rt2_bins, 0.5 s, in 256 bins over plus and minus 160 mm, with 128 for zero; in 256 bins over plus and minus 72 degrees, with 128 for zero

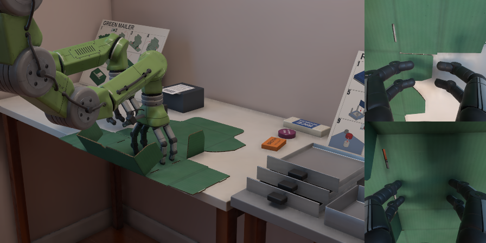R 526 -102 797, 1 0 -100, -3 100 0, 89, tips 18 -53 147, 18 53 147, -18 52 147, -18 -52 146. L 610 133 804, 0 -10 -100, -1 99 -10, 38, tips 18 27 131, 18 -27 131, -18 -26 130, -18 26 130. Base. Camera -405 -1137 1373, 67 66 -33, 70 -71 -1

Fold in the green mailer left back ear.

0 128 128 128 128 128 128 105 128 128 128 128 128 128 128 128 128 128 129 128 127 127 111 128 128 129 178 128 128 128 128 128 128 128 128 128 128 128 128 128 128 128
